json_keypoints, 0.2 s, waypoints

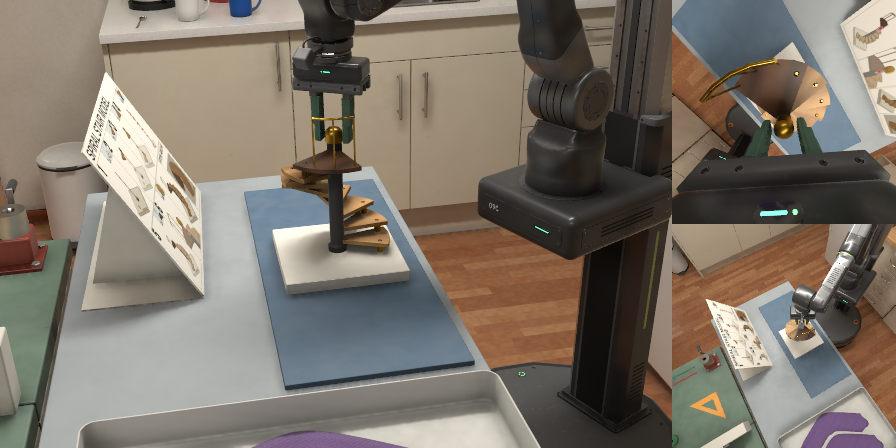R 572 -29 1097, 0 0 -100, 58 -82 0, 36. Base. Camera 1287 1057 1572, -49 -75 -44, -83 56 -3
{"arm": {"points": [572.8, -28.7, 1217.1, 556.2, -5.8, 1097.2, 588.5, -51.7, 1097.1]}, "base": [0.0, 0.0, 0.000]}

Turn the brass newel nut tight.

{"arm": {"points": [572.1, -28.8, 1216.3, 547.8, -15.7, 1096.2, 597.4, -41.9, 1096.4]}, "base": [-0.1, -0.2, 0.000]}
